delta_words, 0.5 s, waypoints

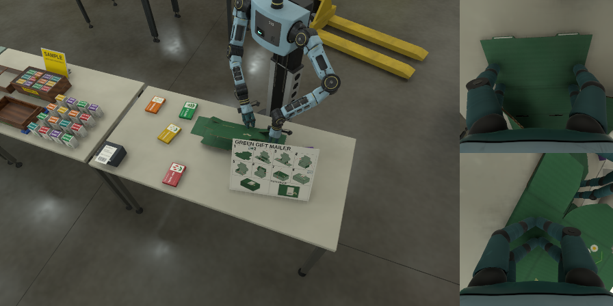R 66 1343 1103, 22 77 -60, 29 -64 -71, 0, tips 19 -8 130, 19 5 130, -19 9 130, -19 -4 127. L 206 1375 1003, 0 100 0, -36 0 -93, 112, tips 19 64 131, 19 -64 132, -19 -62 132, -19 65 131. Base. Camera 2190, -4 83 56, 100 4 0

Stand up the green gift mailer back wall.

R down 10 near 2 tipaway 1 tipright 1t500502500i500496498m500495500r500497501 L right 1 down 8 away 1 cw 1 close 4t499498501i500502500m500497499r500496501 B500500500
